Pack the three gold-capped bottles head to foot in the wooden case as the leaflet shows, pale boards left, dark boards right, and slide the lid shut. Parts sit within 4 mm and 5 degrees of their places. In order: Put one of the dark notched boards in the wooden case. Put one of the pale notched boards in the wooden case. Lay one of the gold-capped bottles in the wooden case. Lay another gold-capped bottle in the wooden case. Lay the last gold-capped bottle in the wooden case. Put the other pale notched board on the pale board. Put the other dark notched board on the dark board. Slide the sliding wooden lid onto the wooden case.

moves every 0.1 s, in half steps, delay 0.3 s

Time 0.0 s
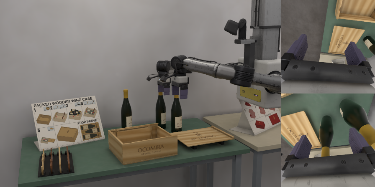C512 R537620798500600500469500595094e583584865 L552600685500600500469500595094e623567646

hold
R500498500 L500498500
R500492500e500492500 L500492500e500492500
R500482500e500482500 L500482500e500482500
R500474500e500472500 L500474500e500472500
R500466500e500466500 L500468500e500466500
R500458500e500460500 L500458500e500460500
R500450500e499456498 L500450500e500454500
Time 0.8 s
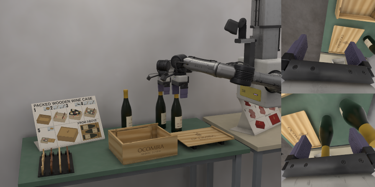C512 R537618798500600500469500595094e583582865 L552599685500600500469500595094e623566646

R500446500e499452498 L500444500e499450503
R500452500e499454498 L500450500e501454502
R500460500e500460500 L500460500e500460500
R500458500e500460500 L500460500e500460500
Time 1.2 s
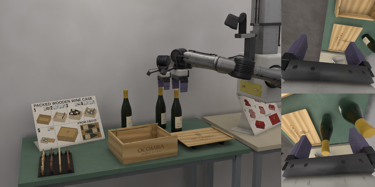C512 R537609798500600500469500595094e583574865 L552590685500600500469500595094e623557646

R500458500e500458500 L500460500e500460500
R498460501e500460500 L498460501e500462500
R500460500e500460500 L500460500e500460500
R500458500e500458500 L500458500e500458500
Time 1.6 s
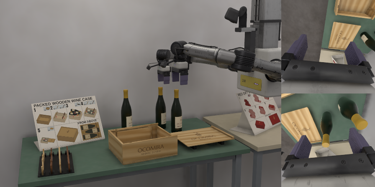C512 R537600798500600500469500595094e583565865 L552580685500600500469500595094e623548646

R499460498e500458500 L500460500e500458500
R500460500e500460500 L500460500e500460500
R500460500e500460500 L500460500e500460500
R500460500e500460500 L500460500e500460500
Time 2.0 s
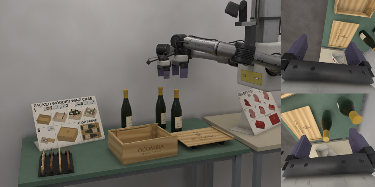C512 R537592798500600500469500595094e583556865 L552573685500600500469500595094e623540647

R500460500e500460500 L500460500e500460500
R500460500e500460500 L500460500e500460500
R500460500e500460500 L500460500e500460500
R500460500e500460500 L500460500e500460500
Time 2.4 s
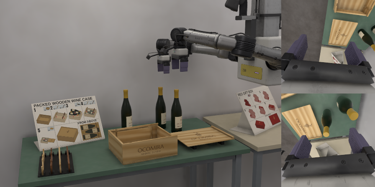C512 R537583798500600500469500595094e583548865 L552563685500600500469500595094e623532647

R500460500e500460500 L500460500e500460500
R500462500e500460500 L500462500e500460500
R500462500e500460500 L500462500e500460500
R500464500e500462500 L500464500e500462500
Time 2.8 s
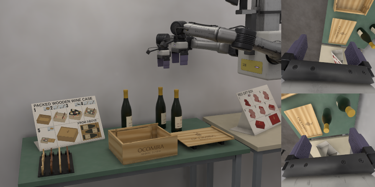C512 R537575798500600500469500595094e583540865 L552555685500600500469500595094e623523647

R500464500e500464500 L500464500e500464500
R500464500e500464500 L500464500e500464500
R500462500e500464500 L500462500e500464500
R500460500e500462500 L500460500e500462500
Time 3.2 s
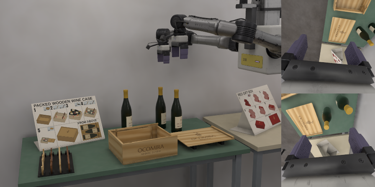C512 R537567798500600500469500595094e583531865 L552547685500600500469500595094e623515647

R500462500e500462500 L500462500e500462500
R500462500e500462500 L500462500e500462500
R500464500e500464500 L500464500e500464500
R500464500e500464500 L500464500e500464500
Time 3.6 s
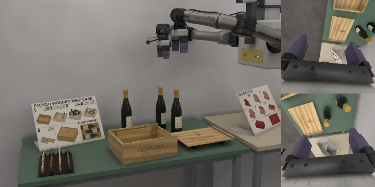C512 R537560798500600500469500595094e583524865 L552540685500600500469500595094e623508647

R500464500e500464500 L500466500e500464500
R500466500e500464500 L500466500e499464498
R500472500e500464500 L500472500e499464498
R500480500e501472502 L500480500e499474498
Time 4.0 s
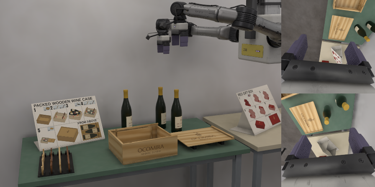C512 R537551798500600500469500595094e583516865 L552532685500600500469500595094e623500647

R500490500 L500490500e501490497
Le500496500
hold
hold
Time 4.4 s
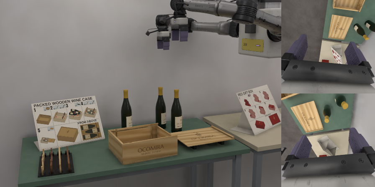C512 R537545798500600500469500595094e583509865 L552526685500600500469500595094e623493646

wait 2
B501500501
B506500503
B512500507
B519500512
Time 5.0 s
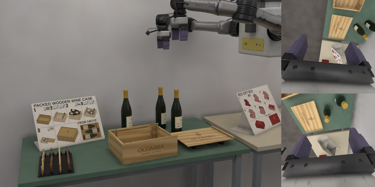C512 R537545798500600500469500595094e583509865 L552526685500600500469500595094e623493646

B525500516
B532499520
B538498523
B544498527
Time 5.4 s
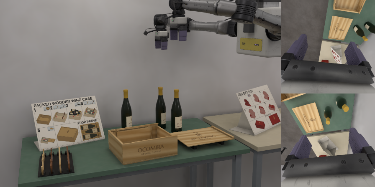C512 R533545794500600500467500594094e577509862 L549526681500600500467500594094e621493644

B549497530
B554495533
B559493535
B563492538
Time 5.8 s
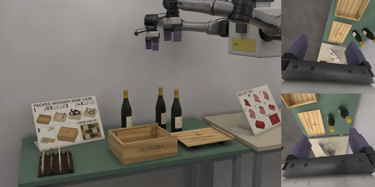C512 R516545779500600500461500592094e556509850 L540526668500600500461500592094e614493635

B566489540
B569487542
B571484543
B573481545
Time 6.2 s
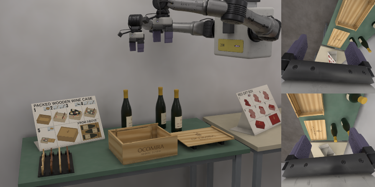C512 R495545760500600500453500588094e524509831 L528526651500600500453500588094e603493623

B574479545
B574477545
B572474545
B569472545
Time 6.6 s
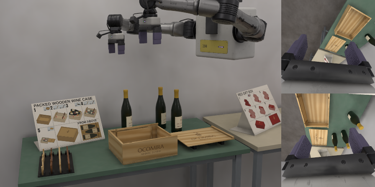C512 R463545728500600500442500581094e486509806 L511525625500600500442500581094e590493609

B567471544
B564470542
B561468541
B557468539
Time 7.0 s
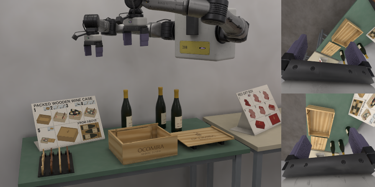C512 R435545698500600500431500573094e448509778 L496525602500600500431500573094e577493597

B553469537
B548470534
B542472531
B537474528
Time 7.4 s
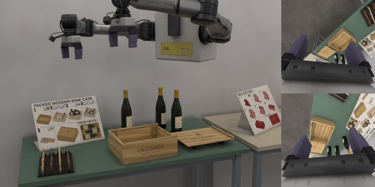C512 R415545675500600500424500565094e416509753 L485525586500600500424500565094e565493588

B532476525
B527479521
B522483517
B517487513
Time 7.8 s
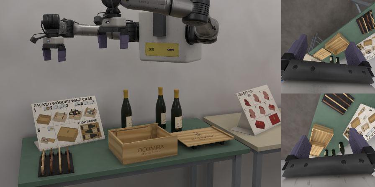C512 R396545651500600500418500557094e392509732 L476525570500600500418500557094e556493582

B512490510
B506494506
hold
hold
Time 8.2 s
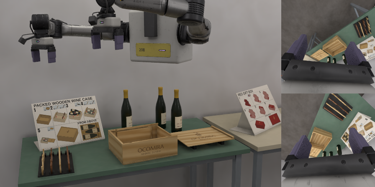C512 R388545640500600500415500552094e380509721 L472525563500600500415500552094e551493579

hold
hold
R499510503500498500460
R500524504500496500460
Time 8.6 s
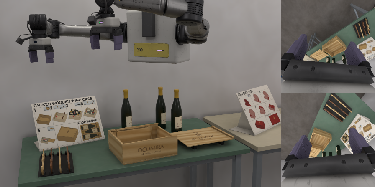C512 R387545638500600500414500552094e378509719 L472525562500600500414500552094e551493579

R498548507500492500460
R498566512500488500500
R496586517500482500500
R494600517500480500460
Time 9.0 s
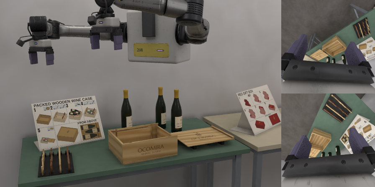C512 R387548639500600500413500550094e378510719 L472525562500600500414500552094e551493579

R494608517500480500460
R497608519500480500468e500532517
R495608519500480500500e501532514
R495606519500480500500e502532506
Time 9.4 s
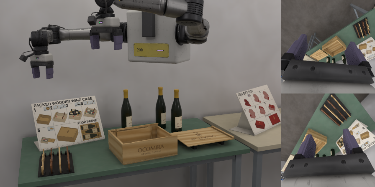C512 R386567642500600500408500539063e377517723 L472525562500600500414500552094e551493579

R495606519500480500500
R497608519498480501500
R496608517498480501500
R496608517500478500500
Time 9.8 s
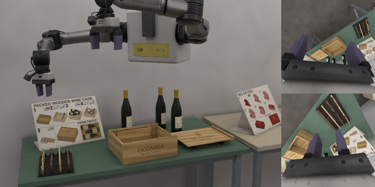C512 R385589646500600501403500525036e377524725 L472525562500600500414500552094e550492579

R494606517500480500500
R495606519500480500500e508536488
R495608519500480500500e510536487
R494606517498480501500e512542482
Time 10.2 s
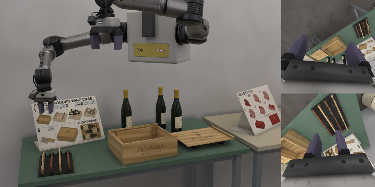C512 R384611649500600500400500510036e379532724 L472525562500600500414500552094e550493579

R495606519498480501500
R495608519500480500500
R495606519500480500500
R496604517500480500500
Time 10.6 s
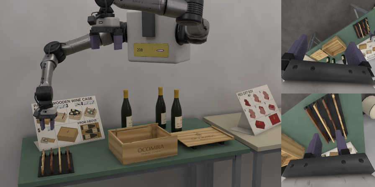C512 R383631653500600500400500497036e381541721 L472525562500600500414500552094e550492579

R496592517499482503500
R496576512499484503500e523540476
R497554510500490500500
R498534505500494500500
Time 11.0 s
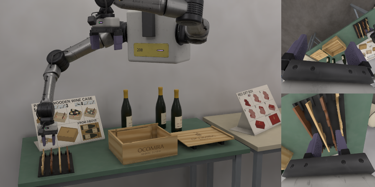C512 R381656657501600501402501481036e385552717 L472525562500600500414500552094e551492579

R499516503
hold
R500500500
hold
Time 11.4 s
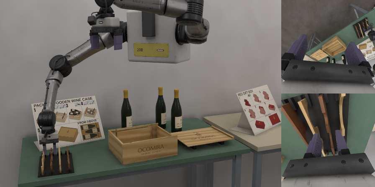C512 R381666659500600500403500474036e389559713 L472525562500600500414500552094e551492579

R500502500
R500514500
R502528499500500500483
R504544500
R504548499
R502540499
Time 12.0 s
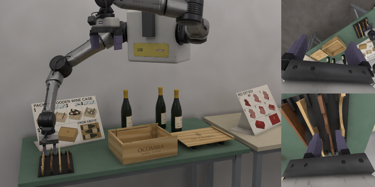C512 R381667659500600500403500474036e390560713 L472525562500600500414500552094e551492579

R500524500
hold
hold
hold
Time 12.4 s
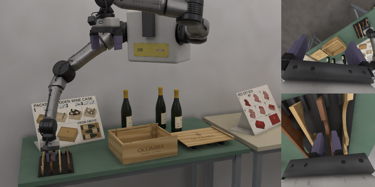C512 R382676659500600500403500474019e395567709 L472525562500600500414500552094e551492579

R500500500500500500481
hold
hold
hold
hold
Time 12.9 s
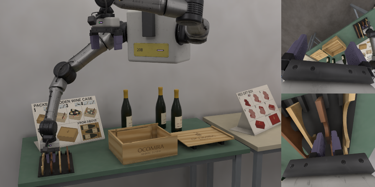C512 R381677659500600500403500474019e396568709 L472525562500600500414500552094e551492579

hold
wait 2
R500488500
R500472500
R497446499
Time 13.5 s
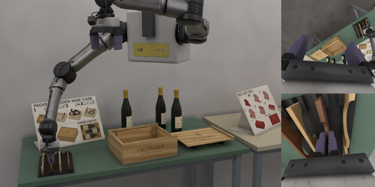C512 R381677659500600500403500474007e396568709 L472525562500600500414500552094e551492579

R498424501e459442527
R500404500e454430535
R503394503e459428542
R518400508e466436545
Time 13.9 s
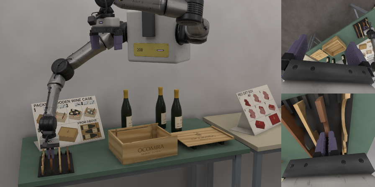C512 R381670659500600500403500474007e393564711 L472525562500600500414500552094e551492579

R537412513499498498500
R564434522
R583452530
R599468534500498500500
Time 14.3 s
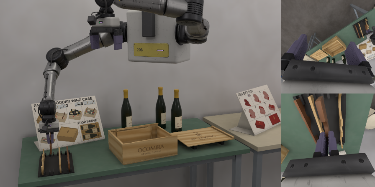C512 R384649660499600500403499474007e384550719 L471525562500600500414500552094e551492579

R607474537499496498500
R610478539499496498500
R610482539e502506506
R610484539499498498500e504512500
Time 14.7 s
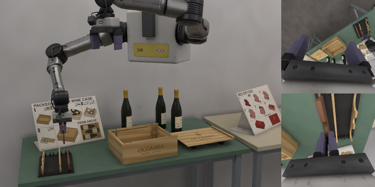C512 R401639666499600499404499473007e381544728 L472525562500600500414500552094e551493579

R610486539499496498500
R610488539
R612490538500496500500
R612494538
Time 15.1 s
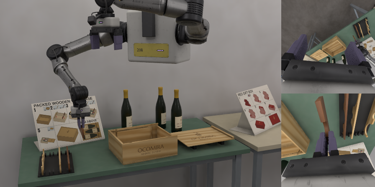C512 R421636673500600498404500471007e382545730 L472525562500600500414500552094e551493579

R612496540499498498500
R610498539499498498500
R610500539499496498500e538566466
R612504538e549572459
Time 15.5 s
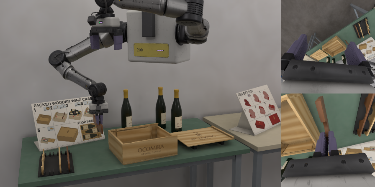C512 R447634682500600498405500469007e385554728 L472525562500600500414500552094e550493579

R612506538497496499500e558578462
R610508540
R610510539
R612512538500498500500
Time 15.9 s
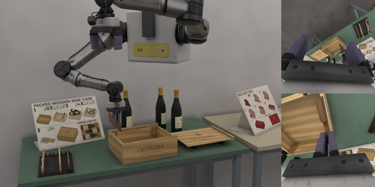C512 R469634690501600497406500467007e393567721 L472525562500600500414500552094e550492579

R610516539500496500500e594576478
R610518540e599570483
R609520537497496499500e601564490
R609522537e604560498
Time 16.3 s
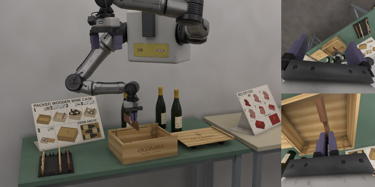C512 R489636697502600496406500466007e409585716 L472525562500600500414500552094e550493579

R607522537e604552502
R596522536500498500500e595540506
R582520528e580528507
R557516520499498498500e556518506
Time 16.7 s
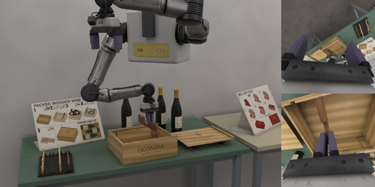C512 R512640705502600495407500463007e430598714 L472525562500600500414500552094e550493579

R537510513499498498500
R516504507
hold
hold
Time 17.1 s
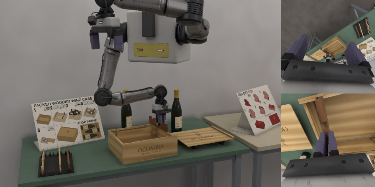C512 R529644711502600494407500462007e447605715 L472525562500600500414500552094e550492579

R500504500
R501510502
R501516502501500502500
R499520503
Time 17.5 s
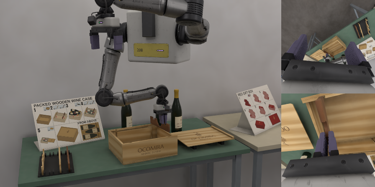C512 R531645712503600494408500462007e449606716 L472525562500600500414500552094e550493579

R501518502
R499516503
R499514503503500501500
R500512500
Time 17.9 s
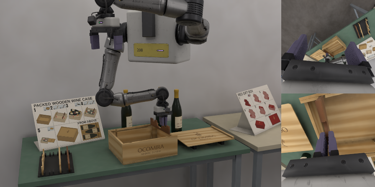C512 R531648712502600495408500462007e449606716 L472525562500600500414500552094e550493579

R500512500505500502500
R500512500505500502500
R500514500505500502500
R502514499
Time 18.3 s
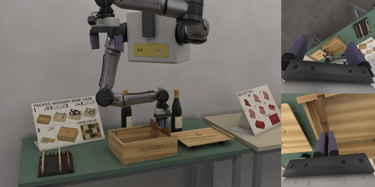C512 R531651713501600496408500462007e449606717 L472525562500600500414500552094e550493579

R501522497503500501500
R501530497503500501500e504498494
R499544498e504500494
R499556498e504500500
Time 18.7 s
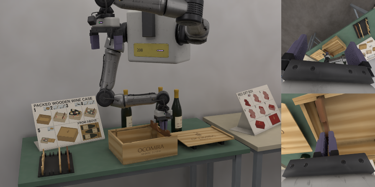C512 R532654712500600499408499462007e450606717 L472525562500600500414500552094e550493579

R500564500e508502503
R502564499
R502558499
R500550500
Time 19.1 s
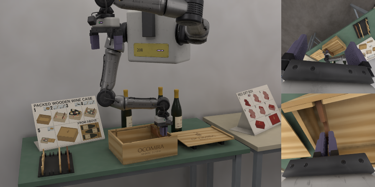C512 R531664712499600500408499462007e451606716 L472525562500600500414500552094e551493579

R499532503
R500518500
R500506500
hold
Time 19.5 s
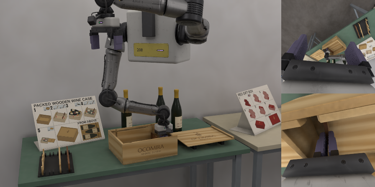C512 R532676712499600500408499462007e453607717 L472525562500600500414500552094e551492579

hold
R500502500500500500513
hold
hold
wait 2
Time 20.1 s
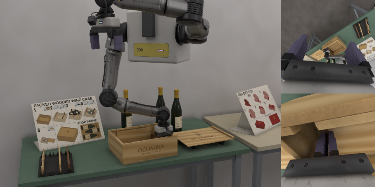C512 R532677712499600500408499462007e454607718 L472525562500600500414500552094e551492579

hold
R500492500
R500480500
R500460500e488498492
R500436500e483496489
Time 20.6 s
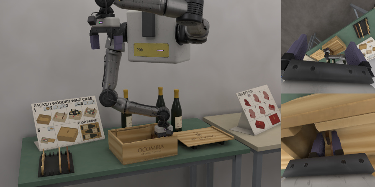C512 R532677712499600500408499462020e454607718 L472525562500600500414500552094e551492579

R495418498500502500500e477494492
R483410496500504500500e471492498
R466418490500510500540e458490502
R442434484500518500540e441484508
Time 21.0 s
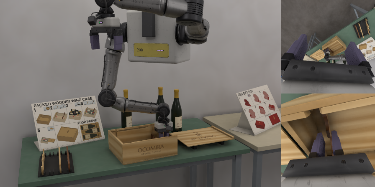C512 R532669712500600500408499462020e452606717 L472525562500600500414500552094e551493579

R418454478500524500540e422478515
R400472475500530500540e408468523
R388484471500534500540e400460529
R385488470500534500540e401452532
